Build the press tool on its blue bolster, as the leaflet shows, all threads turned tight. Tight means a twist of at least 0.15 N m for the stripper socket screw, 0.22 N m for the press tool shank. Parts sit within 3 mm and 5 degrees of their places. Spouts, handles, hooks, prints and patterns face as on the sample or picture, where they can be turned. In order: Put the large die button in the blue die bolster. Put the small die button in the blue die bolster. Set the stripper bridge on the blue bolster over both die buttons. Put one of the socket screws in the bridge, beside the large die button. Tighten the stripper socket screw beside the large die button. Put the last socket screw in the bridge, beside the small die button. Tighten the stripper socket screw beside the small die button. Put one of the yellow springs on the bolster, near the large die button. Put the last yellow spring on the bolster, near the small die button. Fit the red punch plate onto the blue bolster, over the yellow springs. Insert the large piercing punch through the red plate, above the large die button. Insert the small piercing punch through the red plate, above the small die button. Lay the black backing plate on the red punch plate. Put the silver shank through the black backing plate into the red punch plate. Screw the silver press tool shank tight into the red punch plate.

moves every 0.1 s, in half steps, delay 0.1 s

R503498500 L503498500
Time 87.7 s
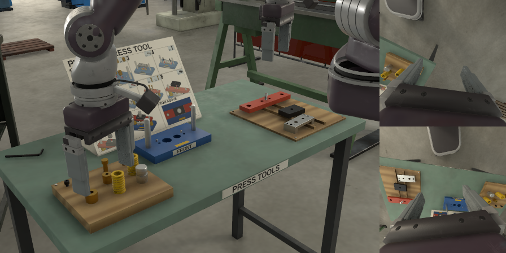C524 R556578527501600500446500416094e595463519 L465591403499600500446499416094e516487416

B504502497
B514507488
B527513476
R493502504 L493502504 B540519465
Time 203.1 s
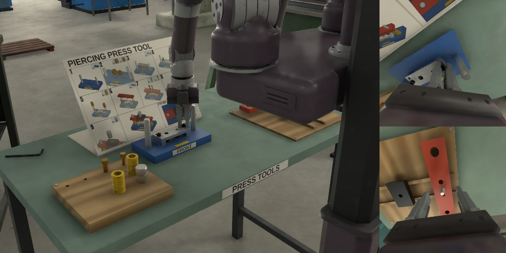C524 R568641625499600499438500579064e578523591 L494641562500600500600500500012e505526525

L499498497500586500500
L499498497500604500500
L499498497501604498500
L499498497501604498500
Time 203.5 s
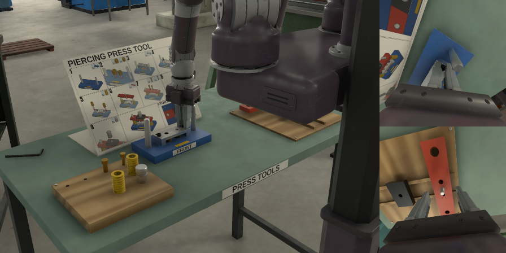C524 R568641625499600499438500579064e578523591 L494641562500600500576500435012e505526525

L499498497500604500500
L499498497500604500500
L499498497500604500500
L499498497500604500500
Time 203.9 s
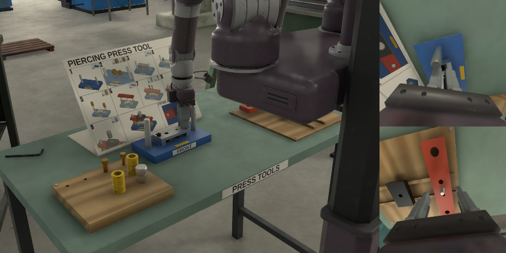C524 R568641625499600499438500579064e578523591 L494641562500600500509500400012e505526525

L499498497500604500500
L499498497500606500500
L499498497500606500500
L499498497500604500500
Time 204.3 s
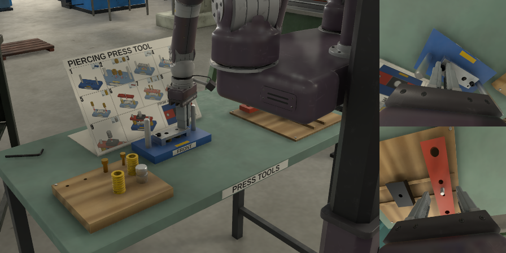C524 R568641625499600499438500579064e578523591 L494641562499600500437500423012e505526525

L499498497498604499500
L499498497498604499500
L499498497500604500500
L499498497500604500500
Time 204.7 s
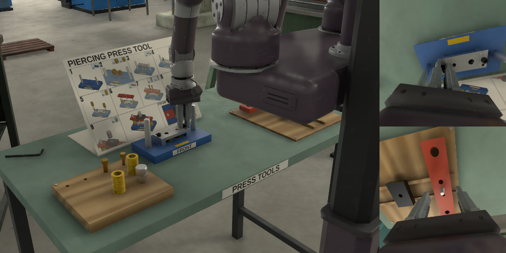C524 R568641625499600499438500579064e578523591 L494641562500600500401500488012e505526525

L499498497500604500500
L499498497501606498500
L501498498501606498500
L499498497500606500500
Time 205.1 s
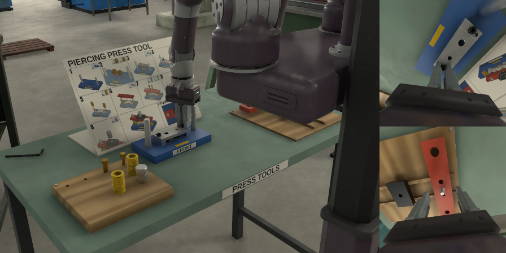C524 R568641625499600499438500579064e578523591 L494641562500600500421500561012e505526525

L499498497500604500500
L501498498500604500500
L501498498500600500500
L499498497501576498500
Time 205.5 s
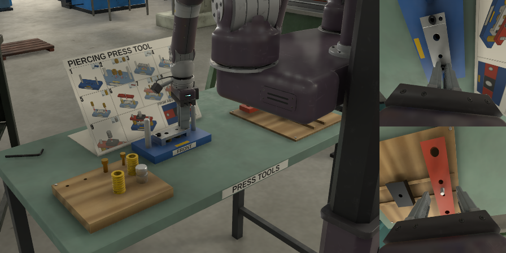C524 R568641625499600499438500579064e578523591 L494641562499600500485500599012e505526525

L499498497501552498500
L499498497502538501500
L499498497502536501500
L499498497500536500500
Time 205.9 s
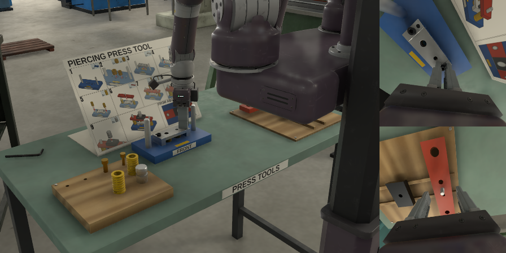C524 R568641625499600499438500579064e578523591 L494641562500600500518500598012e505526525

L499498497500534500500
L501498498500534500500
L502498497500534500500
L499498497500534500500
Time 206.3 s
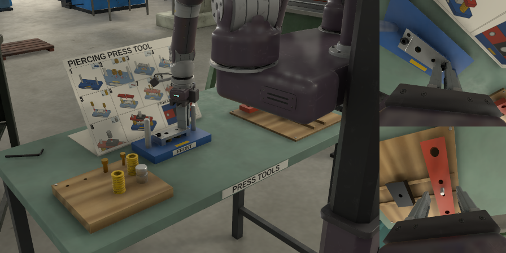C524 R568641625499600499438500579064e578523591 L494641562499600500542500591012e505526525

L499498497501534498500
L499498497501536498500
L499498497500534500500
L499498497500520500500
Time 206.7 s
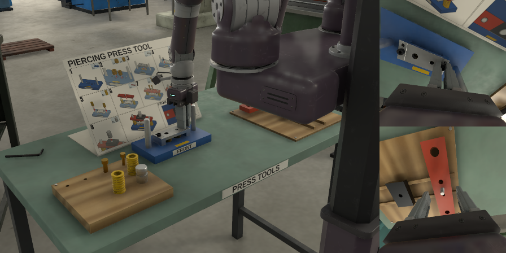C524 R568641625499600499438500579064e578523591 L494641562500600500564500577012e505526525

hold
hold
L502498497500500500510
L502498497500500500508
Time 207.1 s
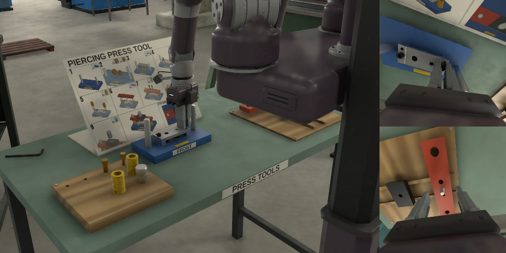C524 R568641625499600499438500579064e578523591 L494641562500600500566500575011e505526525

hold
L499498497
L499498497500494500500
L499498497500458500500
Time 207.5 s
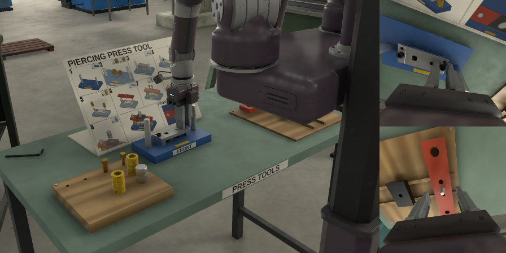C524 R568641625499600499438500579064e578523591 L494641562500600500565500576019e505526525

L499498497502418501500
L499498497502400501500
L501498498500396500500
L501500498500396500500
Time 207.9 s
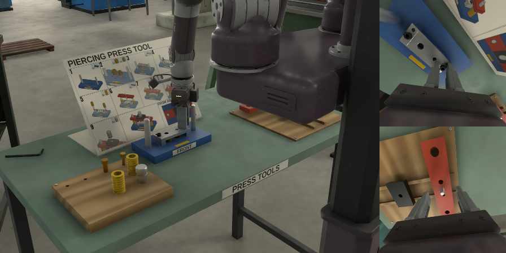C524 R568641625499600499438500579064e578523591 L494641562500600501503499600019e505526525

L499500497499398502500
L500498496500396500500
L499498497500396500500
L499498497500396500500
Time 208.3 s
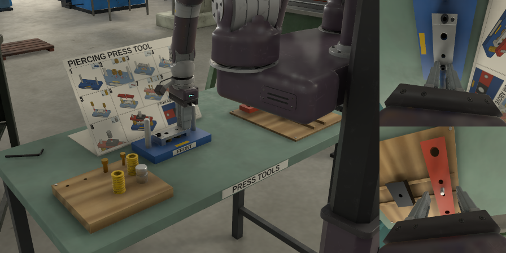C524 R568641625499600499438500579064e578523591 L494641562500600500433500574019e505526525

L499498497500398500500
L501498498500398500500
L501498498500396500500
L499498497500396500500
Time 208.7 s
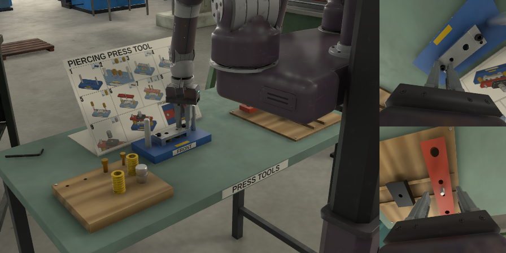C524 R568641625499600499438500579064e578523591 L494641562500600500400500507019e505526525

L499498497500396500500
L499498497502398501500
L501498498502398501500
L502498497500396500500
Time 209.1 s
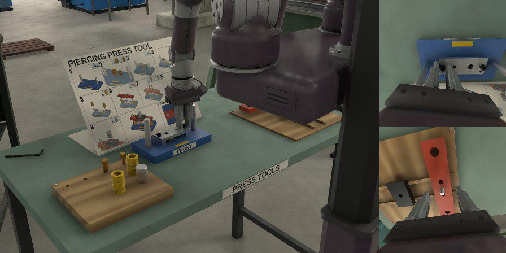C524 R568641625499600499438500579064e578523591 L494641563500600501423500436019e505526525

L500498496500396500500
L499498497500396500500
L499498497500402500500
L499500497500440500500
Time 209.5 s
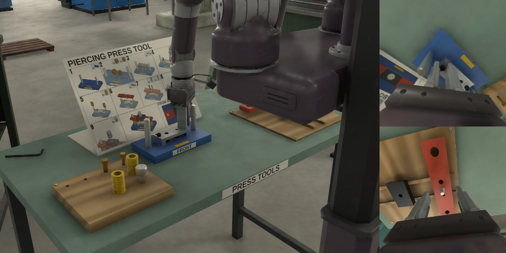C524 R568641625499600499438500579064e578523591 L494641562500600500488500401019e505526525

L499498497500478500500
hold
hold
L501498498500502500480
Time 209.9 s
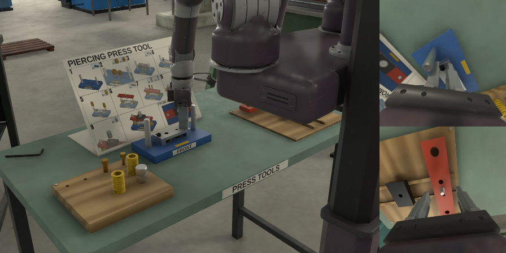C524 R568641625499600499438500579064e578523591 L494641562500600500498500400019e505526525

hold
hold
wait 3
L499498497500542500500
L499498497500584500500
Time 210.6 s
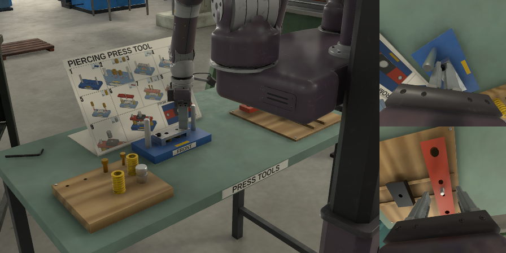C524 R568641625499600499438500579064e578523591 L494641562500600500495500400012e505526525

L501498498501600498500
L501498498501602498500
L499498497500602500500
L499498497500602500500
